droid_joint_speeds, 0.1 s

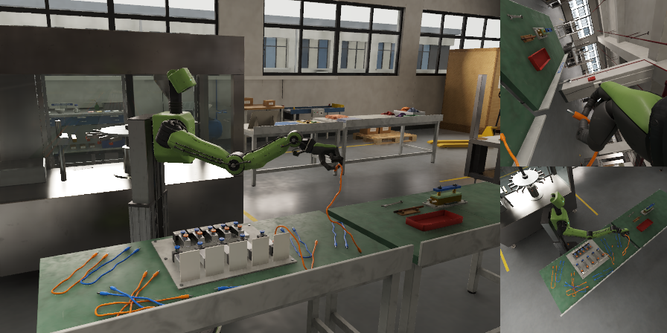R joints 65 4 56 -55 -40, 833 -233 1216, 53 -44 -73, 83 47 32, 0, tips 18 35 106, 19 55 109, 7 45 62, -10 44 55. Torso joints 782. Base. Camera 711 -1906 1629, -14 96 -24, 99 15 1

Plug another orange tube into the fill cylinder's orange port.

[-0.64, 0.22, 0.86, -0.13, 0.30, 1.00, 0.011, 0.030, -0.030, 0.010, -0.030, -0.030, 0.000, 0.000, 0.000, 0.000, 0.000, 0.000, 0.000, 0.000, 0.000, 0.00]
